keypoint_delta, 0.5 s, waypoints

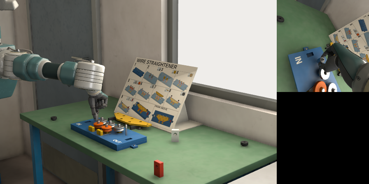R -205 536 1810, 0 100 1, 20 -1 98, 7, tips 15 32 124, 15 63 125, 7 45 63, -10 42 56, -22 42 51. Base. Camera 602, 0 23 97, 100 2 0

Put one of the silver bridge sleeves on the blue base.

R500514500501500505499500496t500499500i500501500m500500500r500500500l500500500
